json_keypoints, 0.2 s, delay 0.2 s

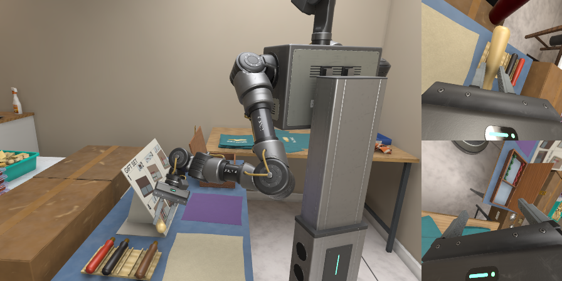R 675 -194 441, -14 43 -89, -28 85 45, 110. L -36 575 138, -34 40 -85, 19 91 36, 27. Base. Camera -805 635 622, 93 -26 -27, -27 -96 1
{"right": {"points": [691.9, -246.2, 548.3, 693.5, -249.1, 411.8, 657.4, -139.1, 471.0]}, "left": {"points": [5.0, 527.1, 240.1, -31.8, 596.7, 146.7, -40.5, 554.2, 129.9]}, "base": [0.0, 0.0, 0.000]}

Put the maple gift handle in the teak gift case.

{"right": {"points": [693.7, -245.8, 547.1, 695.1, -248.8, 410.7, 659.1, -138.7, 469.8]}, "left": {"points": [39.6, 439.1, 227.2, 3.0, 486.7, 122.9, 4.5, 468.1, 115.8]}}
